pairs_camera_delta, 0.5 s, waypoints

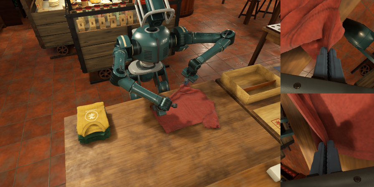R 101 96 1158, -17 18 97, 25 96 -13, 3. L 340 -79 1312, -7 53 85, -68 -64 35, 3. Base. Camera 1691, -2 -73 -68

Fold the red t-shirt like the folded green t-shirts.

R: position x=+0 y=+0 z=+0 rotation rx=+0.0 ry=-0.1 rz=+0.0 grip=+1 | L: position x=+15 y=+2 z=-25 rotation rx=+1.2 ry=+3.7 rz=+7.5 grip=+1 | base forward=+0 left=+0 turn_left=+0.0
